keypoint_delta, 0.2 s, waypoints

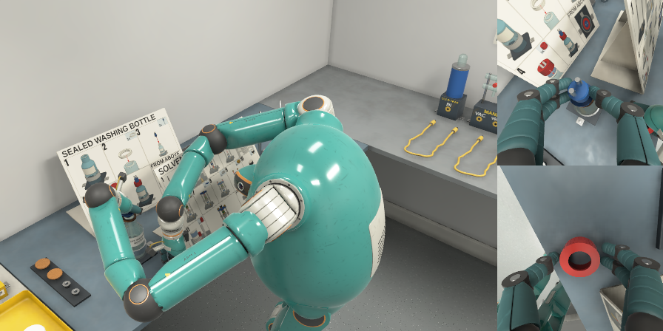R -210 1128 1123, 1 100 -1, -59 1 81, 62, tips 0 -40 145, 12 39 146, -12 39 146. L -353 951 1206, 5 70 72, 95 18 -25, 23, tips 0 20 145, 12 -19 146, -12 -19 146. Base. Camera 1145, 0 56 83, 100 0 0

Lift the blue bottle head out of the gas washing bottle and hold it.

R500500500497500504503501496t500499500i500500500m500499501 L500458501486497503514503496t500490497i500507498m500508498 B500500500
